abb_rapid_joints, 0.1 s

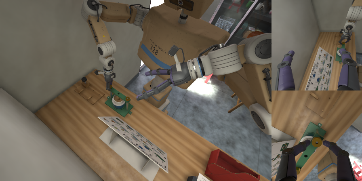R joints 107 18 -127 111 -55 4 -41, 347 -187 182, 1 0 -100, -77 -64 -1, 35, tips 0 -26 146, 0 26 146. L joints 105 44 -47 124 -83 6 -159, 407 130 559, 54 -61 -58, -83 -49 -26, 126, tips 0 75 146, 0 -74 147. Torso joints 670. Base. Camera 648 287 902, -46 -37 -81, -71 69 9
T_ROB_R: MoveAbsJ [107.0,18.4,-127.0,111.5,-55.1,3.7,-40.7], vmax, fine, tool0;
T_ROB_R: g_MoveTo 35.3;
T_ROB_R: Set_thumb [0.0,-26.3,145.8];
T_ROB_R: Set_index [0.0,25.7,146.4];
T_ROB_L: MoveAbsJ [104.6,44.4,-47.3,123.7,-82.9,6.2,-158.6], vmax, fine, tool0;
T_ROB_L: g_MoveTo 126.1;
T_ROB_L: Set_thumb [0.0,74.6,146.0];
T_ROB_L: Set_index [0.0,-74.1,146.5];
Set_torso [669.7];
Set_base [0.0,0.0,0.0];

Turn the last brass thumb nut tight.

T_ROB_R: MoveAbsJ [107.5,18.3,-127.7,111.5,-54.3,4.1,-71.6], vmax, fine, tool0;
T_ROB_R: g_MoveTo 35.0;
T_ROB_R: Set_thumb [0.0,-25.6,145.7];
T_ROB_R: Set_index [0.0,25.3,146.3];
T_ROB_L: MoveAbsJ [104.7,44.3,-47.3,123.6,-82.9,6.2,-158.6], vmax, fine, tool0;
Set_base [0.2,-0.1,0.0];
